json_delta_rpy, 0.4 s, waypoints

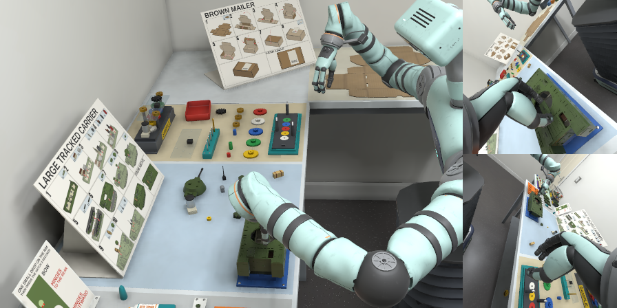R 392 -349 203, 0 0 -100, 53 85 0, 26, tips 12 20 104, 18 59 105, 4 59 106. L 517 203 106, 2 0 -100, 1 100 0, 15, tips 13 -20 104, 12 -58 105, 5 -37 58. Base. Camera 384 1183 919, 17 -84 -52, -99 -14 -9

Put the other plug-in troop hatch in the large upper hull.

{"right": {"position": {"x": 0.2, "y": -0.5, "z": -0.8}, "rotation": {"roll": -0.2, "pitch": 0.0, "yaw": -0.1}, "grip": 0.33, "thumb": {"thumb_x": -0.1, "thumb_y": -0.2, "thumb_z": 0.0}, "index": {"index_x": 0.0, "index_y": -0.6, "index_z": -0.3}, "middle": {"middle_x": 0.0, "middle_y": 0.6, "middle_z": -0.8}}, "left": {"position": {"x": -11.1, "y": 26.4, "z": -11.2}, "rotation": {"roll": 0.1, "pitch": 0.3, "yaw": -0.3}, "grip": 0.00, "thumb": {"thumb_x": 0.2, "thumb_y": -5.4, "thumb_z": -0.9}, "index": {"index_x": 0.6, "index_y": 4.9, "index_z": -0.9}, "middle": {"middle_x": -0.1, "middle_y": 0.0, "middle_z": 0.5}}, "base": {"forward": -0.4, "left": 0.5, "turn_left": 0.0}}
